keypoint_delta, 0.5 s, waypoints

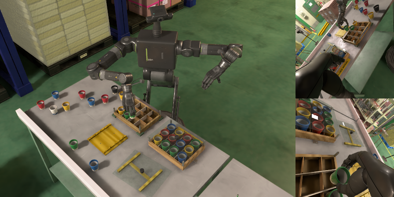R -151 1292 1333, 0 100 0, 14 0 -99, 40, tips 15 18 124, 24 73 125, 6 74 125, -10 41 60, -21 40 55. L 360 1148 1414, 0 100 0, 94 0 33, 96, tips 15 12 123, 21 -106 124, 4 -106 125, -13 -107 122, -28 -104 102. Base. Camera 2265, -3 66 75, 100 4 0

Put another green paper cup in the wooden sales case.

R505510500503499486498499514t501505499i500499500m500497500r500500500l501499501 L499499500500501501500501501 B500500500
